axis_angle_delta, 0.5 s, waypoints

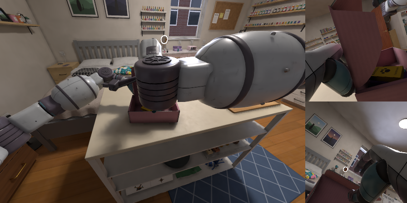R 715 50 1069, 82 6 -57, 57 4 82, 53, tips 22 22 153, 29 96 154, 6 96 154. L 819 86 863, -10 -60 -80, -25 79 -56, 11, tips 21 -42 153, 29 -74 154, 6 -74 154. Base. Head 4 34. Camera 285 6 1181, 83 6 -56, 7 -100 0

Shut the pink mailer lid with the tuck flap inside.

right position: 1.0 0.0 1.2; rotation: -0.08 1.00 -0.01 10.0; gripper: 5.6; thumb: 0.0 -0.2 0.0; index: 0.0 0.1 0.0
left position: 0.0 0.0 -0.1; gripper: 1.3; thumb: 0.0 0.0 0.0; index: 0.1 -0.1 0.0; middle: 0.0 0.0 0.0
base: 0.0 0.0 0.0
head: -0.1 0.0
